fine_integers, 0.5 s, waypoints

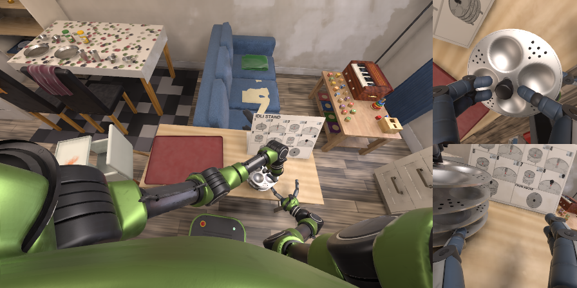R 400 -348 70, 95 12 -28, 21 -93 30, 126, tips 0 -75 145, 12 74 147, -12 74 147. L 440 -217 147, 19 15 -97, -76 -61 -24, 36, tips 0 27 130, 12 -26 131, -12 -26 130. Base. Camera 96 8 1006, 48 7 -87, 14 -99 0
39988,-34772,7043,23683,5336,18022,12610,0,-7505,14536,1151,7363,14674,-1152,7363,14674,44019,-21718,14668,-26283,12642,-1569,3640,0,2733,12955,1152,-2630,13083,-1152,-2604,13022,0,0,0

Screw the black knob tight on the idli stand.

39997,-34678,6590,23476,5540,17783,12610,0,-7845,14367,1151,7361,14675,-1152,7361,14675,43888,-21683,14532,-28830,-3197,440,3644,0,2715,12951,1151,-2639,13074,-1152,-2575,13010,16,-4,0
